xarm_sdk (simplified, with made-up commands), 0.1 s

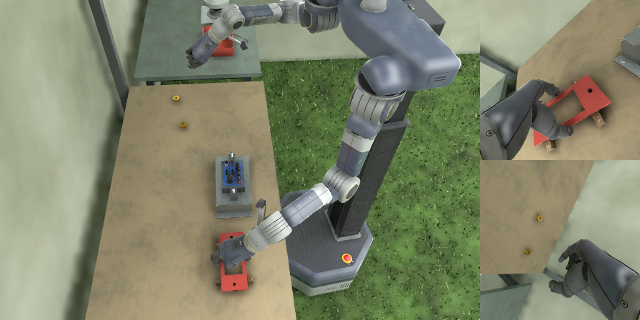R 503 -379 222, 44 -60 -66, 60 75 -29, 28, tips 15 17 124, 15 77 126, 7 44 74, -10 40 66, -21 39 60. L 495 372 29, 0 0 -100, -99 14 0, 72, tips 16 -7 125, 23 -94 127, 6 -93 125, -10 -40 60, -21 -40 54. Base. Camera 572 900 1154, -12 -62 -77, -98 20 -1
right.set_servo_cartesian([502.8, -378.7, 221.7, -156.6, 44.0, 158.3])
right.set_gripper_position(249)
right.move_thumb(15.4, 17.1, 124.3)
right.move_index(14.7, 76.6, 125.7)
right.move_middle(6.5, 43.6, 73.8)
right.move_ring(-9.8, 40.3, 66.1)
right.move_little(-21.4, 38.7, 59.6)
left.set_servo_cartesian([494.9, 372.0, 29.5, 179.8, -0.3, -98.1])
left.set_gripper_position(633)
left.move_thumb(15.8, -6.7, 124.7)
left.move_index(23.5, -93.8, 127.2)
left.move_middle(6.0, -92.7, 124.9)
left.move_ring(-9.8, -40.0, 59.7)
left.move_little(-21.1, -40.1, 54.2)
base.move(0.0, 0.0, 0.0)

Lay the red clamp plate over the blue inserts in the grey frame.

right.set_servo_cartesian([502.6, -378.6, 221.8, -156.6, 44.0, 158.3])
right.move_thumb(15.3, 17.1, 124.3)
right.move_index(14.7, 76.7, 125.7)
right.move_middle(6.6, 43.7, 73.9)
right.move_ring(-9.9, 40.2, 66.2)
right.move_little(-20.8, 39.4, 59.6)
left.set_servo_cartesian([495.2, 369.5, 55.9, 180.0, -0.2, -98.1])
left.set_gripper_position(505)
left.move_thumb(16.6, -34.0, 121.2)
left.move_index(23.2, -85.5, 128.3)
left.move_middle(5.9, -73.1, 122.2)
left.move_ring(-9.9, -40.1, 58.6)
left.move_little(-21.1, -40.7, 52.4)
base.move(-0.2, 0.0, 0.0)
